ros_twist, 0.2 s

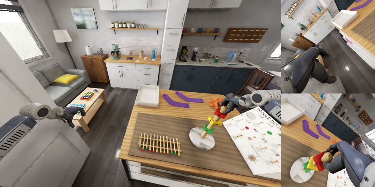R 539 -542 1259, 4 -1 -100, 96 -29 4, 19, tips 16 28 124, 25 64 125, 4 59 125, -10 42 56, -22 42 51. L 497 399 1212, 2 3 -100, -98 20 -1, 74, tips 15 -2 124, 24 -91 125, 7 -91 126, -10 -40 66, -21 -39 60. Base. Head 0 37. Camera 123 -2 1711, 79 0 -61, 0 -100 0

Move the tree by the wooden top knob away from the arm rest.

right_twist: {linear: {x: 0.000, y: 0.000, z: 0.000}, angular: {x: 0.00, y: 0.00, z: 0.00}}
right_gripper: {position: 0.004}
right_thumb: {thumb_x: 0.000, thumb_y: 0.000, thumb_z: 0.000}
right_index: {index_x: 0.000, index_y: 0.000, index_z: 0.000}
right_middle: {middle_x: 0.000, middle_y: 0.000, middle_z: 0.000}
right_ring: {ring_x: 0.000, ring_y: 0.000, ring_z: 0.000}
right_little: {little_x: 0.000, little_y: 0.000, little_z: 0.000}
left_twist: {linear: {x: 0.000, y: 0.000, z: 0.000}, angular: {x: 0.00, y: 0.00, z: 0.00}}
left_gripper: {position: 0.074}
left_thumb: {thumb_x: 0.000, thumb_y: 0.000, thumb_z: 0.000}
left_index: {index_x: 0.000, index_y: 0.000, index_z: 0.000}
left_middle: {middle_x: 0.000, middle_y: 0.000, middle_z: 0.000}
left_ring: {ring_x: 0.000, ring_y: 0.000, ring_z: 0.000}
left_little: {little_x: 0.000, little_y: 0.000, little_z: 0.000}
cmd_vel: {linear: {x: 0.000, y: 0.000}, angular: {z: 0.00}}
head: {pan: 0.00, tilt: 0.00}
